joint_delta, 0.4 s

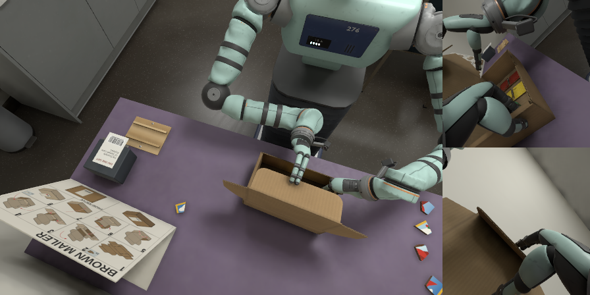R joints 67 26 -79 111 -4 -125 133, 527 1 184, 93 -4 -35, 35 -2 94, 81, tips 13 -11 103, 17 85 106, 4 90 105. L joints 46 44 -28 102 108 -94 -8, 483 133 65, 1 0 -100, -13 99 0, 5, tips 11 -29 104, 15 -45 106, 4 -48 105. Torso joints 211. Base. Camera 768 -76 850, -36 -19 -91, -34 94 -6

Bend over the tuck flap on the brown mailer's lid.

R487535551643551429435500t500500501i500504499m499500500 L499500500500498500500495t504482493i501513495m500503499 B500500500
